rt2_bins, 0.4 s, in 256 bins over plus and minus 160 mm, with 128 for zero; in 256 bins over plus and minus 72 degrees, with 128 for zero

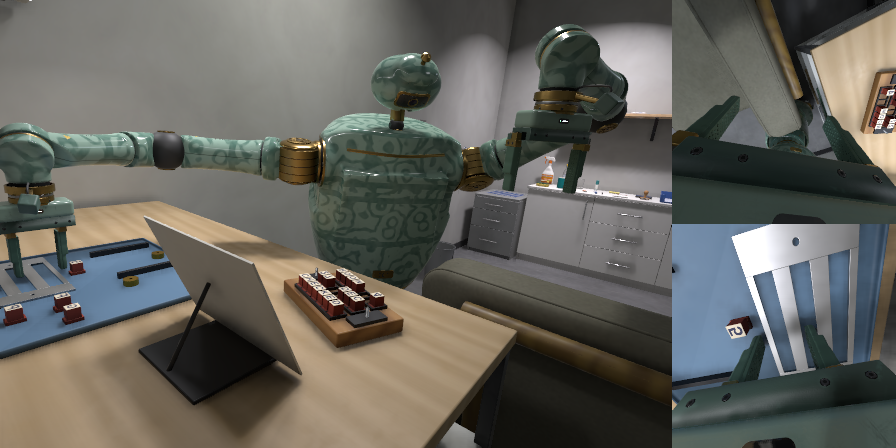R 342 -726 24, 0 0 -100, 62 -78 0, 54. L 512 142 231, 0 0 -100, 0 -100 0, 110. Base. Camera 1079 -331 301, -95 20 -24, 19 98 6

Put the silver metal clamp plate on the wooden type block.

0 128 128 124 128 128 128 131 128 128 128 128 128 128 0 128 128 128
